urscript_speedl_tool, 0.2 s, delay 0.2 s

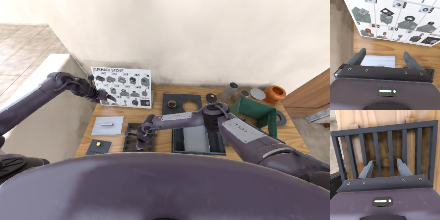R -171 747 182, -34 94 1, 2 0 100, 68. L -394 594 424, 1 94 35, 100 0 -2, 110. Base. Camera 776, 0 87 50, 100 0 0

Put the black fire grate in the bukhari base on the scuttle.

speedl(in_tool([0.003, -0.002, 0.003, 0.01, -0.01, 0.00]), a=5) # right
rq_move(166) # right
speedl(in_tool([0.000, 0.000, 0.000, 0.00, 0.00, 0.00]), a=5) # left
rq_move(0) # left
set_base([0.000, 0.000, 0.00])
